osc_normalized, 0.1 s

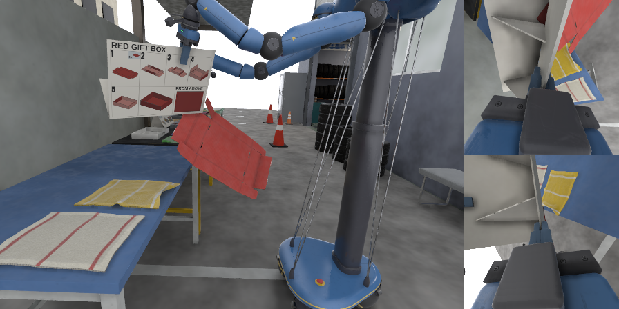R 779 -113 1255, 30 73 -61, 45 -67 -59, 3. L 767 134 1335, 27 -31 -91, -52 75 -41, 7. Base. Camera 592 1199 1232, -3 -97 -26, -100 2 3

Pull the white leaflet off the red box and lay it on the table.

[0.004, 0.006, -0.022, 0.050, 0.008, -0.023, 0.99, 0.022, -0.004, 0.021, 0.052, 0.006, -0.023, 1.00, 0.000, 0.000, 0.000]
